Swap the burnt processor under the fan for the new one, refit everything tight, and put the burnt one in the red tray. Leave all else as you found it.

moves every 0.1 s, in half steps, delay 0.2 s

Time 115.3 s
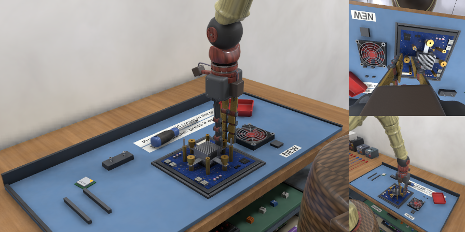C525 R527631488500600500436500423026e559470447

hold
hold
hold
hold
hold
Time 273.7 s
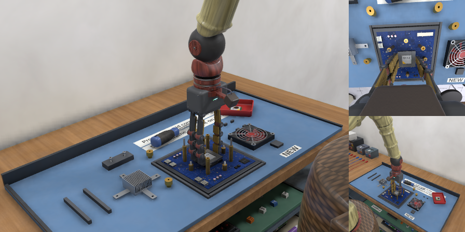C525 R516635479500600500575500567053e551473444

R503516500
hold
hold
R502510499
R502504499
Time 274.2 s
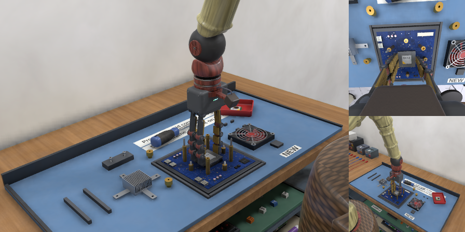C525 R516635479500600500575500567053e551474444

R502498499
R502494499
R503492500
hold
hold
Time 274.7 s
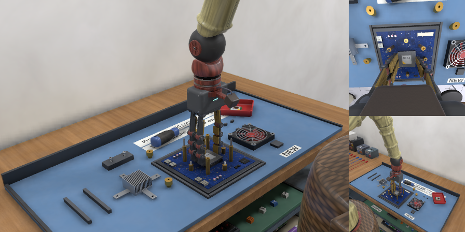C525 R516635479500600500575500567053e552473444

R502492499500500500510
R502492499500500500508
hold
hold
hold
hold
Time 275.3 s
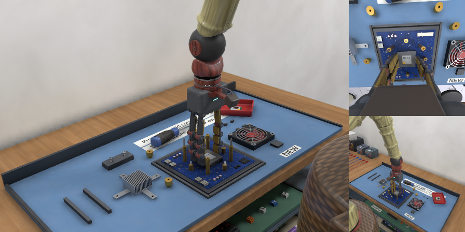C525 R516635479500600500575500567056e552473443

hold
R503498500
hold
hold
hold
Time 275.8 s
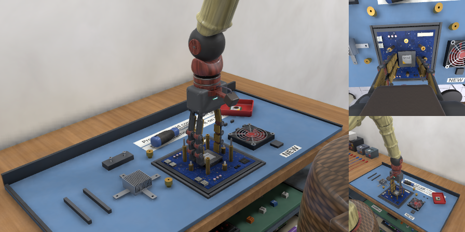C525 R516634479500600500575500567061e552473444

hold
R503476498
R503456498
R503444500
R502446499
R496450498
R488460491
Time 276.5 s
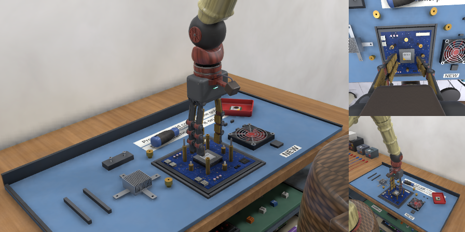C525 R516626479499600500575500567061e555468440

R468476482
R449490471
R431496460
R417496456
R412496452
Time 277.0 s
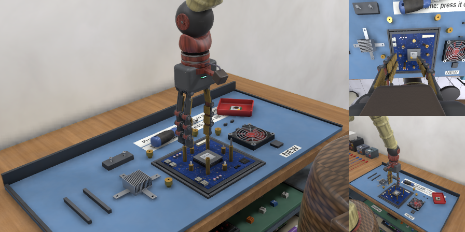C525 R507620474500600500575500567061e555465435

R412496452
R415496452
R419498454
R432502462
R448510472
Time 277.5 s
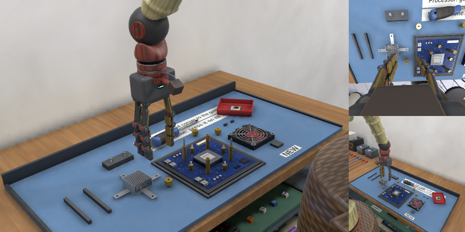C525 R484620462501600500575499567061e543468430

R468526482
R484540489
R496542495
R500534497
R500516500
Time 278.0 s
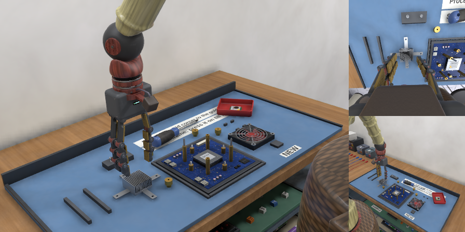C525 R473627457501600500575500567061e534474428

hold
hold
hold
R504508499
R504520499
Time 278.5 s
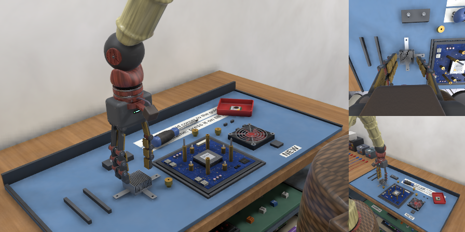C525 R473630457500600500575500567061e531477429

R504524499
R503520498
R503512498
hold
hold
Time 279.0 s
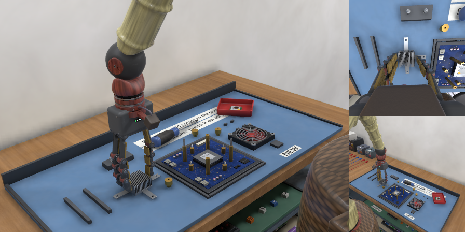C525 R473636456500600500575500567061e529480430

R503494500500500500479
hold
hold
hold
hold
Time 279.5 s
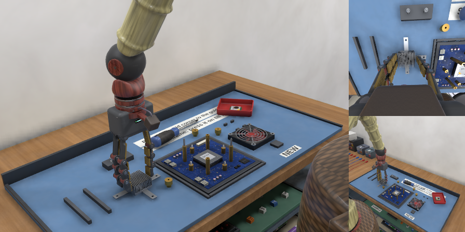C525 R473636457500600500575500567059e529481430

hold
hold
hold
hold
hold
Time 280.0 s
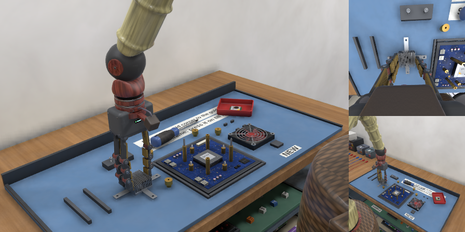C525 R473636457500600500575500567049e529481430

R503472498
R503446498
R502424499
R506422501
R511428504
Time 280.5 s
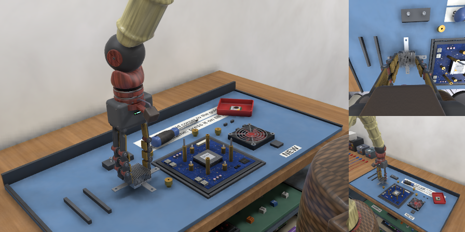C525 R473629456500600500575500567049e531478429

R523444510
R544466521
R565480535
R587492544
R599494549
